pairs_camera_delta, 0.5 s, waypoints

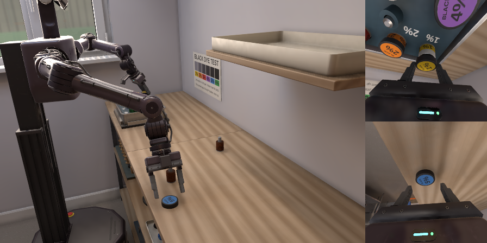R -42 224 995, 21 97 -16, 94 -16 29, 75. L -226 -188 1929, 46 70 55, -56 -25 79, 54. Base. Camera 587, -6 -94 -33

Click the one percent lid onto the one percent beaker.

R: position x=+1 y=+24 z=+8 rotation rx=+0.0 ry=+0.0 rz=-0.1 | L: position x=+1 y=+28 z=+9 rotation rx=-0.1 ry=+0.0 rz=+0.0 grip=-10 | base forward=+0 left=+0 turn_left=+0.0
